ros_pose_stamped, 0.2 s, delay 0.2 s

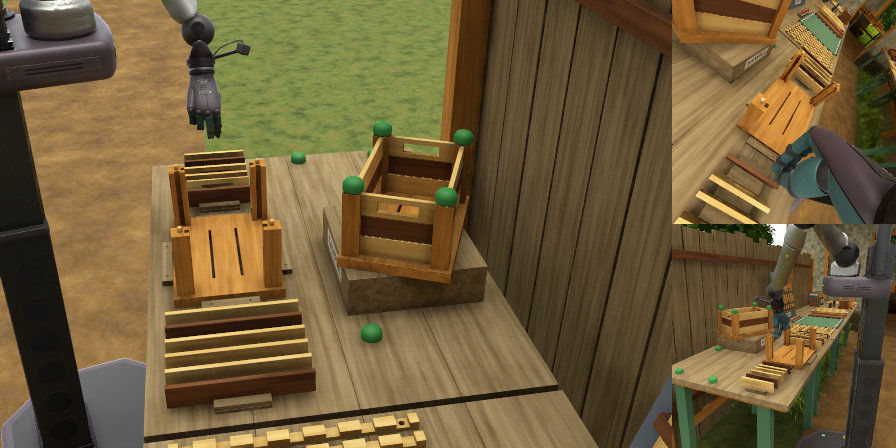R 370 51 206, 6 21 -98, -23 -95 -22, 0, tips 15 42 124, 24 50 126, 6 51 125, -10 40 62, -21 40 55. Base. Camera -93 -1647 977, 36 78 -51, 91 -42 1
pose: {position: {x: 0.3703, y: 0.0514, z: 0.2056}, orientation: {x: -0.987, y: 0.121, z: -0.016, w: 0.107}}
gripper: {position: 0.0000}
thumb: {thumb_x: 0.0149, thumb_y: 0.0423, thumb_z: 0.1240}
index: {index_x: 0.0238, index_y: 0.0504, index_z: 0.1255}
middle: {middle_x: 0.0061, middle_y: 0.0506, middle_z: 0.1248}
ring: {ring_x: -0.0098, ring_y: 0.0402, ring_z: 0.0615}
little: {little_x: -0.0208, little_y: 0.0398, little_z: 0.0554}
base: {forward: 0.0000, left: 0.0000, turn_left: 0.000}

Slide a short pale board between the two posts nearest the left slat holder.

pose: {position: {x: 0.3777, y: 0.0811, z: 0.1611}, orientation: {x: -0.990, y: 0.121, z: -0.012, w: 0.070}}
gripper: {position: 0.0165}
thumb: {thumb_x: 0.0150, thumb_y: 0.0314, thumb_z: 0.1245}
index: {index_x: 0.0240, index_y: 0.0622, index_z: 0.1253}
middle: {middle_x: 0.0068, middle_y: 0.0638, middle_z: 0.1258}
ring: {ring_x: -0.0098, ring_y: 0.0402, ring_z: 0.0631}
little: {little_x: -0.0208, little_y: 0.0389, little_z: 0.0583}
base: {forward: -0.0001, left: -0.0001, turn_left: 0.000}
